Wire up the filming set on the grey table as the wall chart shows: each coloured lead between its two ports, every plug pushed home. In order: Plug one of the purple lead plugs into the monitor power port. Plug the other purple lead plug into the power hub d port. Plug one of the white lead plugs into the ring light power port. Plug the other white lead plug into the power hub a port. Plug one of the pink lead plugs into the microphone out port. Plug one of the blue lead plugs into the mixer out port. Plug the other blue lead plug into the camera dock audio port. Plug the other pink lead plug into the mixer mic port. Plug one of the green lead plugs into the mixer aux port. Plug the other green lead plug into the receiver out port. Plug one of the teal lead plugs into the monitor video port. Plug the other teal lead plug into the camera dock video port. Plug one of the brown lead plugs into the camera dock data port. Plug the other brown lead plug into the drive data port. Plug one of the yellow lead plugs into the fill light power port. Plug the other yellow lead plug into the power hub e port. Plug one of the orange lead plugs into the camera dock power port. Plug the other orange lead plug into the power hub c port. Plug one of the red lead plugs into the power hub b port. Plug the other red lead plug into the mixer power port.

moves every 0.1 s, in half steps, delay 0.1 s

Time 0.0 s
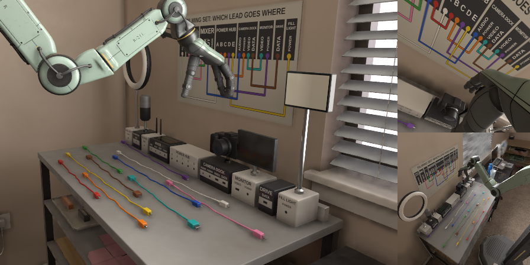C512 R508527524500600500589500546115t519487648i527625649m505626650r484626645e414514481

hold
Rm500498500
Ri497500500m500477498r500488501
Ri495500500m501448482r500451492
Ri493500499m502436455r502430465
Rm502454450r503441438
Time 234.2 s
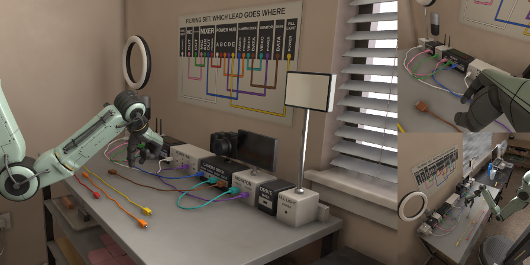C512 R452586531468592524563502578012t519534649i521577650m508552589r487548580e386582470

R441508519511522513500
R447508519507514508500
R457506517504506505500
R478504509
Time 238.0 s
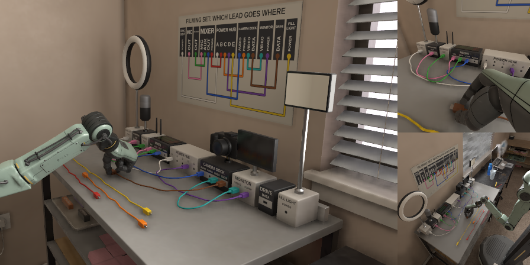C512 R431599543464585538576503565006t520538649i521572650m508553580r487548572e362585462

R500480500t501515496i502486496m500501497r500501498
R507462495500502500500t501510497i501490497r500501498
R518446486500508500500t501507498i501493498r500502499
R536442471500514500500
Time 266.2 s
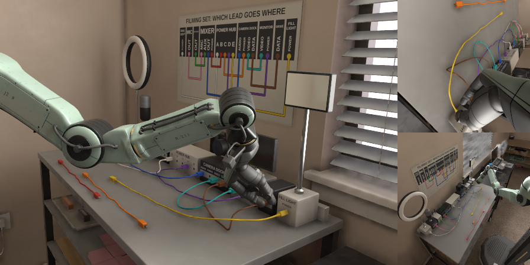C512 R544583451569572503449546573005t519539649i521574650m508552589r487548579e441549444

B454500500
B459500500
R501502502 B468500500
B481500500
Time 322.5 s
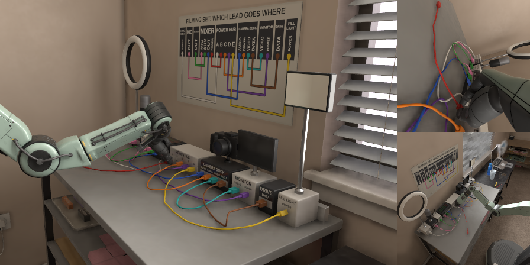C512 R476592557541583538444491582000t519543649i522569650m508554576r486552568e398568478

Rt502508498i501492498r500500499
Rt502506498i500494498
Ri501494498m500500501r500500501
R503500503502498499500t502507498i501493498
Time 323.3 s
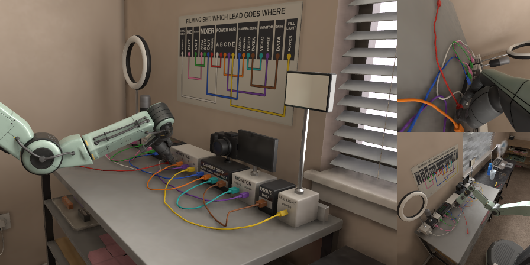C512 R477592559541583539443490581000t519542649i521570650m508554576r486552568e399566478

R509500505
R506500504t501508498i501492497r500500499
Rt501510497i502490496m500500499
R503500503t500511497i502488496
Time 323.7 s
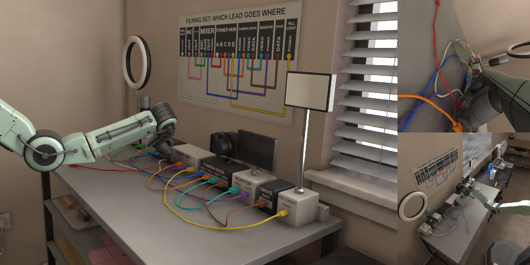C512 R479592559541583539442490581000t520543649i521570650m509554576r486552568e401565479

Rt500513496i502487496
Rt500515495i502486495
Rt500518494i503483494
R503502503t501526490i505474489m500500501
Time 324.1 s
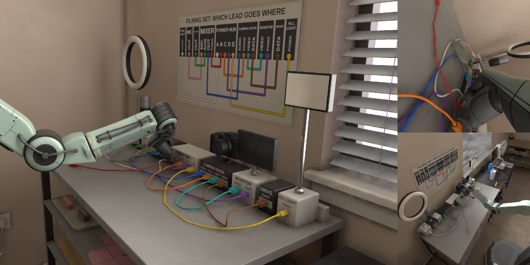C512 R479592560541583539442490581000t520543648i522569650m509554575r486552567e401564479

R506500504t501528489i505473488
R509500505500498500500
R509500507i505473488
R510502509
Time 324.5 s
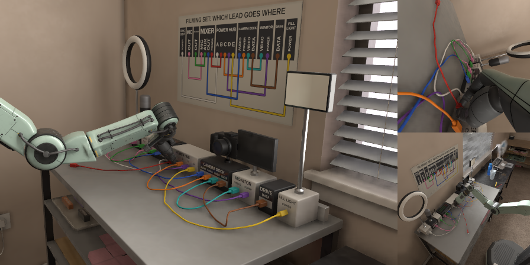C512 R479592560540583539442490581000t520544648i522569650m509554576r486552567e402564479

R512502508500498500500
R513502510
R513504510
R513504510
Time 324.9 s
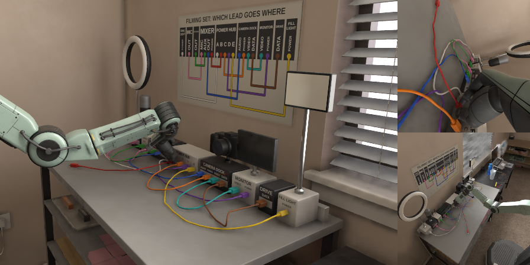C512 R480592561539583540441490580000t521544648i523569650m509554576r486552567e404561480

hold
hold
R504502505t499525490i503475489m500500499
R499502503501502497500t499521492i503479491
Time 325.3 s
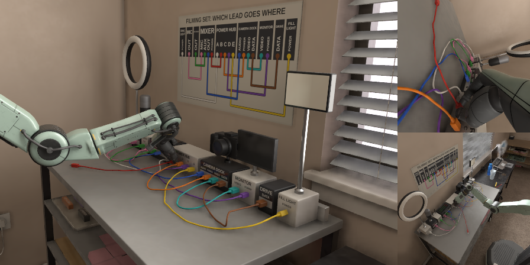C512 R481592561539583540441490580000t521544648i525569650m509554576r486552567e404561480

R496504500t498518494i500481493
R490504497t498515495i497484494
R493502498500500500500t499513495i499485494
Rt502511497i501488496
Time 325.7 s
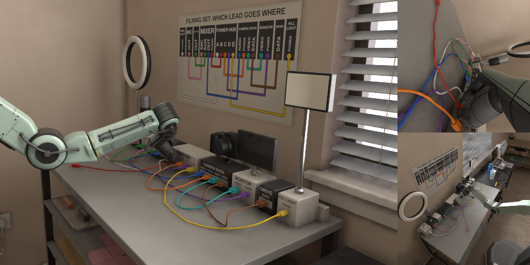C512 R480592560541582539442490581000t518544648i523570650m509554575r486552567e402563480

Ri501487495
Rt502507498i501492497
Rt501506498i501493498
R501500502t500502499i500498499
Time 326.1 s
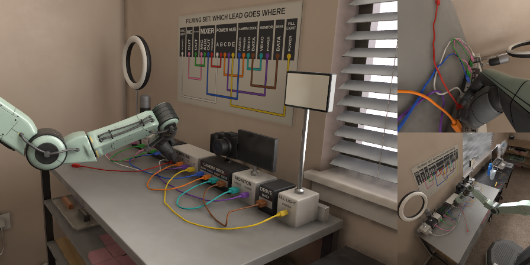C512 R480592560541582539442490581000t518543648i522570650m509554575r486552567e402563480

Rt500501500i501500500
R501498502t500499500i500501500
R500496500i500501500
R497494499i500501500
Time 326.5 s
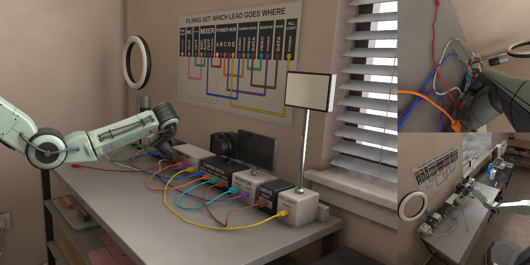C512 R480592561541582539442490581003t518541649i522571650m509554575r486552567e402563480

R494490496t500498500i500503500
R491486493i500502500
R489484489m500500501r500500501
R487484490i499501500m500500502r500498505
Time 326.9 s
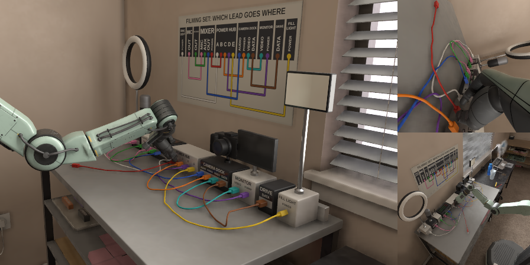C512 R478589559541582539442490581006t518539649i522573650m509554576r486552567e401565479

R484484491t501500500m500499509r500497508
R470488495495504504500m500499506r500497508
R454492499491510510500m499499509r500499506
R443492503487514516500m499500506r500500504
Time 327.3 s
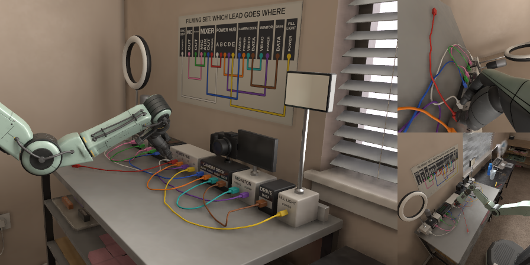C512 R473587558540584537444491582006t519539649i521574650m509553583r486548576e399567478

R438492505484518519500m499500506r500500503
R439490505485520523500
R441492504484522526500
R446494504484522526500
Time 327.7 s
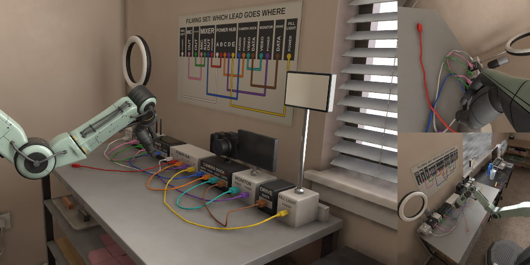C512 R459585558530593522458493590006t519539649i521574650m508552589r486548579e393571481

R449496503487522527500
R451498502487522527500
R454498503490520528500
R454498503490520528500
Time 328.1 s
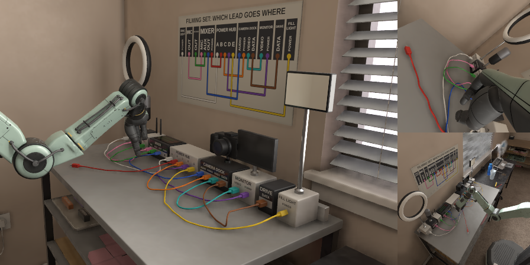C512 R447585558513599508475495597006t519539649i521574650m508552589r486548580e390572484

R455498501491522527500
R455500501494522528500
R455502501495522530500
R457502500495522530500
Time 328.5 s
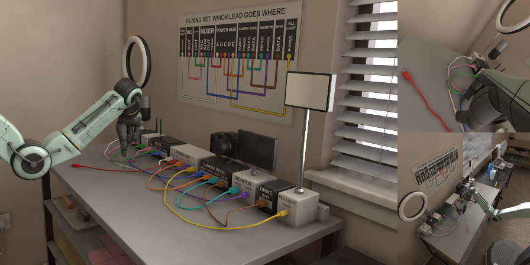C512 R436585558492600502493497600006t519539649i521574650m508552589r486548580e387573485

R454502499497522529500
R452504498498524529500
R449506496498524529500
R445506496500522528500
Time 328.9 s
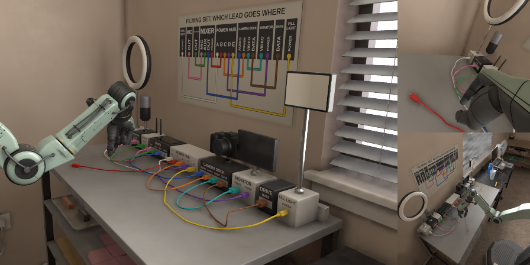C512 R424585558471596503512500599006t519539649i521574650m508552589r486548580e383576483

R441508498502522527500
R438510496502522527500
R436510495503518523500
R443508497503510514500
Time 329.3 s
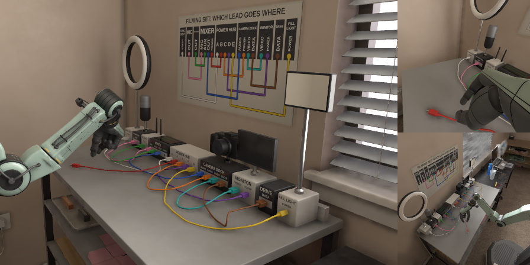C512 R408587558452587512529503596006t519539649i521574650m508552589r486548580e372584476

R454506499503504507500
R474504500
R491502499
hold
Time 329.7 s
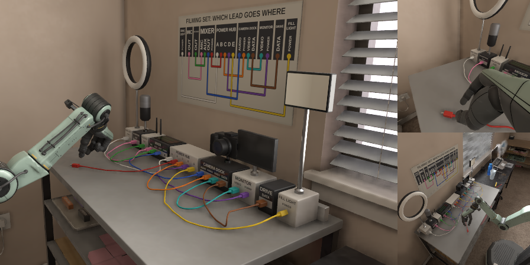C512 R401588558450585514531503595006t519539649i521574650m508552589r486548580e368586474

hold
R486510503498500501500
R472522507
R468528506
R470528505500498500500
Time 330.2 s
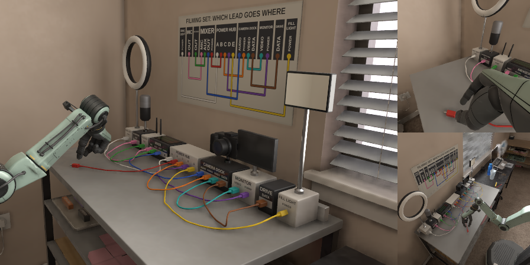C512 R398590558449585513531504595006t519539649i521574650m508552589r486548580e366587474

R480528504
R490528502
R496522501
R500516500
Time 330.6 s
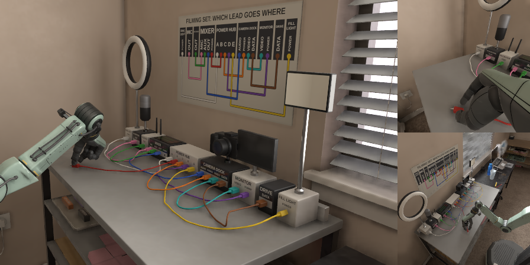C512 R394596559449585513530504595006t519539649i521574650m508552589r486548580e361589471

R500510500
hold
hold
R500502500
Rt501499500
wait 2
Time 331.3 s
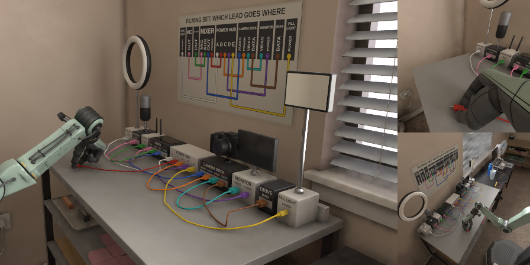C512 R394599559449585513530504595006t520538649i521574650m508552589r486548580e360590471

Rt500504500i500497500
Ri500496500
Rt499505500i500495500
Rt500504500i501495500
Rt500502499i501497499
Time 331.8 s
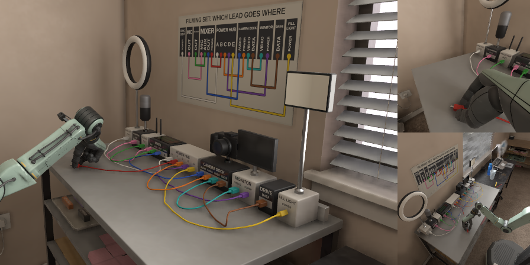C512 R394599559449585513530503595001t520541649i521571651m507552589r486548580e360590471

Rt500507497i501492497m500500498r500500498
Rt501512496i502487495m501500496r500500496
R500502500i502489496
R500502500t500507498i501494498m500500496r500500496
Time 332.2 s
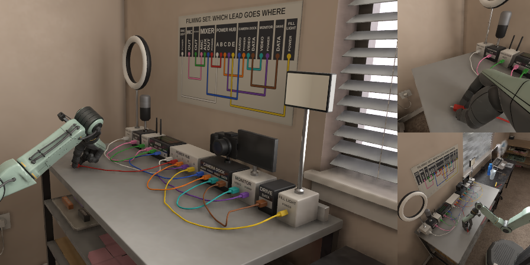C512 R394599559449585513530504595000t520542648i522569650m508553586r486548576e360590471

Rt500506499i500495499m500500496r500500497
Rt500507498i500493498m500500496r500500497
Rt500509497i501492497m500500496r500501497
Rt501511497i502490497m500500496r500501497
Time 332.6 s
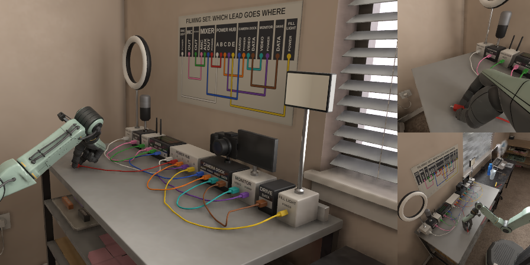C512 R394599559449585513530504595000t520542648i521570650m508553581r486549572e360590471

R500494500t501513496i502488496r500501497
R500480500m500500497r500501497
R505464502500506500500t501510497i502489496m500501497
R516456502500514500500t501506498i501494498r500501498
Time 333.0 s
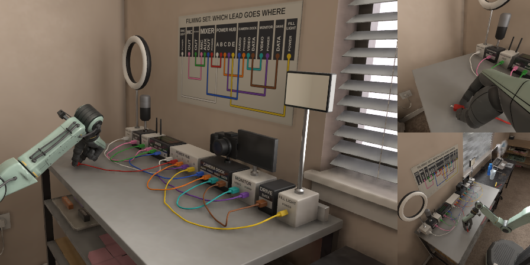C512 R394596559449585513531504595000t520543648i522570650m508553578r486550569e361589471

R524456501500520500500t501505499i501495499r500501499
R528460500502528499500t501506498i501494498
R530470501502534499500
R530478501500536500500t501507498i501492497
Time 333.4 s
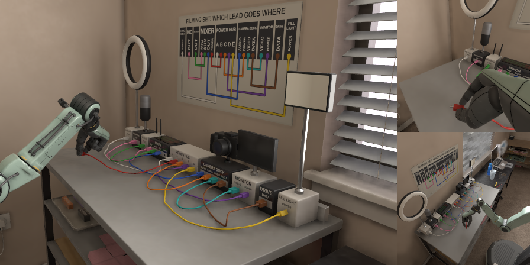C512 R400587560453585523548503588001t520542648i522570650m508554576r486551568e363589472

R534484504500536500500t501509497i501491497
R536490503500536500500t501510497i501490497
R536494503499536498500t501512497i501489497r500501500
R534498504499536498500i502488496
